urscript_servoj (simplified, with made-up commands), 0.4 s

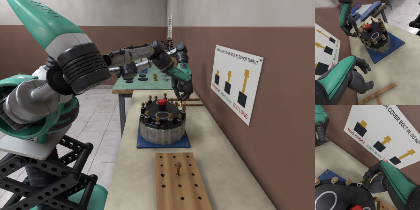R joints 140 24 -104 92 82 -74 70, 616 -16 158, 5 -1 -100, 100 0 5, 3, tips 15 38 125, 23 56 125, 6 56 125, -10 40 64, -21 40 58. L joints 105 32 -54 49 100 -103 -67, 647 225 118, -1 2 -100, 0 100 2, 30, tips 15 -24 124, 24 -69 125, 6 -69 125, -10 -40 66, -21 -39 60. Torso joints 115. Base. Camera 485 -762 429, 4 92 -38, 100 -4 1
right: servoj([2.4487, 0.4199, -1.8166, 1.6108, 1.4323, -1.2868, 1.2246])
right: rq_move(248)
right: set_thumb([0.015, 0.038, 0.125])
right: set_index([0.023, 0.056, 0.125])
right: set_middle([0.006, 0.056, 0.125])
right: set_ring([-0.010, 0.040, 0.064])
right: set_little([-0.021, 0.040, 0.058])
left: servoj([1.8245, 0.5620, -0.9340, 0.8604, 1.7472, -1.8042, -1.1780])
left: rq_move(176)
left: set_thumb([0.015, -0.024, 0.124])
left: set_index([0.024, -0.069, 0.125])
left: set_middle([0.006, -0.069, 0.125])
left: set_ring([-0.010, -0.040, 0.066])
left: set_little([-0.021, -0.039, 0.060])
set_torso([0.115])
set_base([0.000, 0.000, 0.0000])

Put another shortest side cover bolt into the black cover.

right: servoj([2.4356, 0.4391, -1.8249, 1.6300, 1.4135, -1.2747, 1.2301])
right: rq_move(252)
right: set_thumb([0.015, 0.039, 0.124])
right: set_index([0.023, 0.055, 0.125])
right: set_middle([0.006, 0.055, 0.125])
left: set_thumb([0.015, -0.025, 0.124])
left: set_ring([-0.010, -0.041, 0.066])
left: set_little([-0.021, -0.039, 0.059])
set_base([0.000, 0.000, 0.0001])
